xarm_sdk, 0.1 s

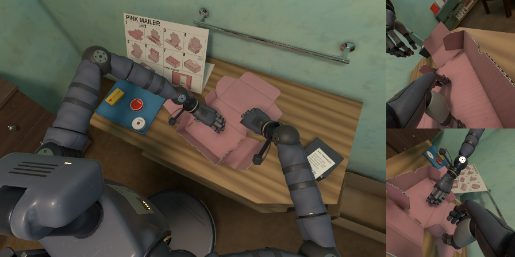R 569 -118 141, 31 9 -95, 7 99 12, 30, tips 15 22 125, 21 68 126, 4 67 125, -12 67 122, -28 68 109. L 523 62 15, 15 -1 -99, -11 99 -3, 96, tips 15 14 122, 21 -100 126, 4 -107 125, -13 -107 122, -28 -104 102. Base. Camera 202 -248 945, 26 35 -90, 62 -78 -12
right.set_servo_cartesian([568.9, -117.6, 141.1, 172.7, 17.5, 173.9])
right.set_gripper_position(264)
right.move_thumb(14.9, 22.3, 124.6)
right.move_index(21.1, 67.6, 125.6)
right.move_middle(4.2, 66.6, 125.5)
right.move_ring(-12.3, 67.3, 121.9)
right.move_little(-27.7, 68.3, 109.1)
left.set_servo_cartesian([523.5, 61.6, 14.6, -178.3, 8.6, -173.2])
left.set_gripper_position(850)
left.move_thumb(15.1, 13.8, 121.6)
left.move_index(20.7, -100.0, 125.9)
left.move_middle(4.3, -106.6, 125.1)
left.move_ring(-12.8, -106.8, 121.8)
left.move_little(-28.2, -104.3, 102.2)
base.move(0.0, 0.0, 0.0)

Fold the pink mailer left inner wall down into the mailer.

right.set_servo_cartesian([587.6, -110.3, 132.0, 177.5, 18.7, 175.8])
right.set_gripper_position(214)
right.move_thumb(15.4, 28.3, 123.6)
right.move_index(21.1, 63.5, 125.1)
right.move_middle(4.2, 64.6, 124.9)
right.move_ring(-12.3, 65.8, 121.8)
right.move_little(-27.7, 67.0, 109.2)
left.set_servo_cartesian([521.2, 63.4, -4.5, -178.7, 8.0, -174.2])
left.set_gripper_position(773)
left.move_thumb(13.5, 7.0, 123.4)
left.move_index(23.8, -92.7, 127.6)
left.move_middle(4.5, -107.2, 125.2)
left.move_ring(-12.5, -106.2, 121.6)
left.move_little(-28.0, -103.7, 102.6)
